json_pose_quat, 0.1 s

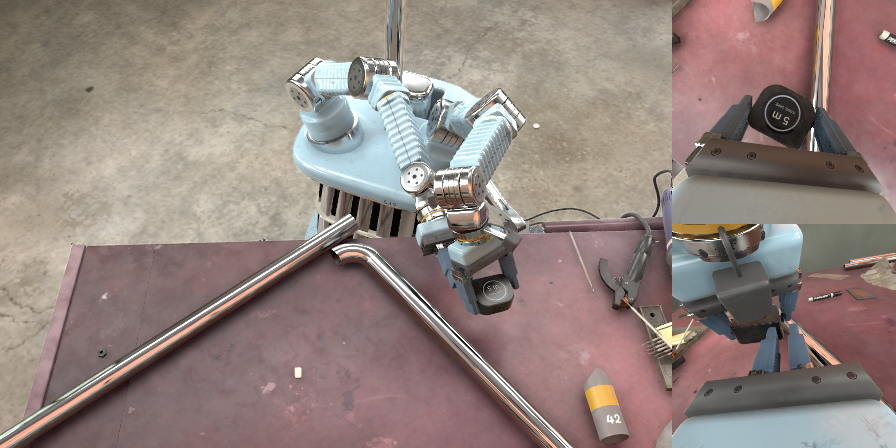R 608 388 107, 76 64 -13, 64 -77 0, 17. L 621 452 113, 29 46 -84, 85 -53 0, 85. Camera 1308 509 1202, -53 -29 -80, -42 91 -5
{"right": {"position": [0.608, 0.388, 0.107], "rotation": [0.225, -0.706, -0.258, -0.620], "gripper": 0.017}, "left": {"position": [0.621, 0.452, 0.113], "rotation": [0.138, -0.841, -0.462, -0.246], "gripper": 0.085}}

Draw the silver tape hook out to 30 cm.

{"right": {"position": [0.610, 0.390, 0.108], "rotation": [0.225, -0.706, -0.257, -0.620]}, "left": {"position": [0.621, 0.452, 0.114], "gripper": 0.082}}
